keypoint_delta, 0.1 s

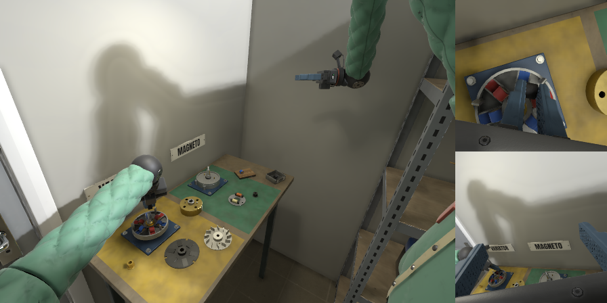R 294 106 902, -99 7 15, 16 14 98, 110. L -259 522 609, -18 91 36, 89 0 45, 14. Base. Camera 624, 2 44 90, 100 -4 0

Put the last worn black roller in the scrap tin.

R500500500 L536476523488500493513500505 B500500500
